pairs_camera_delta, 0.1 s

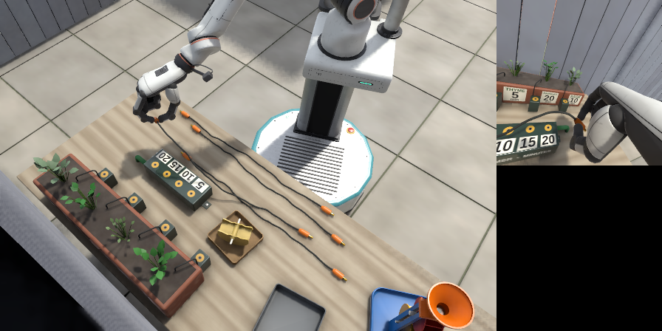R -289 -135 1188, -18 77 61, -92 8 -38, 1, tips 24 50 154, 26 81 156, 9 64 88, -14 61 79, -32 59 72. Base. Camera 1086, 1 -55 -83

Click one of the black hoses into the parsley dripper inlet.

position x=-8 y=+20 z=-15 rotation rx=-8.2 ry=+3.5 rz=+3.0 grip=-1 thumb thumb_x=+3 thumb_y=+25 thumb_z=-13 index index_x=+5 index_y=-23 index_z=-14 middle middle_x=+0 middle_y=+0 middle_z=+0 ring ring_x=+0 ring_y=-1 ring_z=+0 little little_x=+1 little_y=+0 little_z=+0 | base forward=+0 left=+0 turn_left=+0.0
